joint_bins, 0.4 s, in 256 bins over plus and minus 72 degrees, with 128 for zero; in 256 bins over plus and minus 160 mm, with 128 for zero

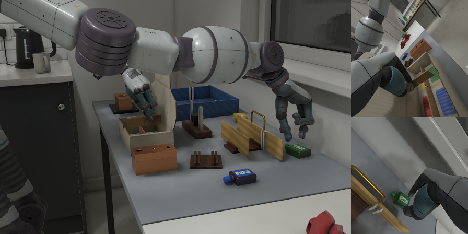R joints 70 27 -64 56 45 -49 8, 922 -225 69, 3 -20 -98, 94 34 -4, 16, tips 21 33 153, 23 84 155, 9 54 93. L joints 53 45 -77 122 26 -41 8, 509 -22 92, 36 -8 -93, -29 94 -19, 0, tips 22 -50 152, 25 -67 154, 9 -55 79. Torso joints 551. Base. Camera 460 -1279 440, 10 96 -27, 99 -11 -3

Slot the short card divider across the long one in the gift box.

128 128 128 128 128 128 128 34 128 128 128 128 128 128 128 128 128 124 127 128 123 124 133 127 0 128 128 128 128 128 128 128 128 128 128 128 128 128
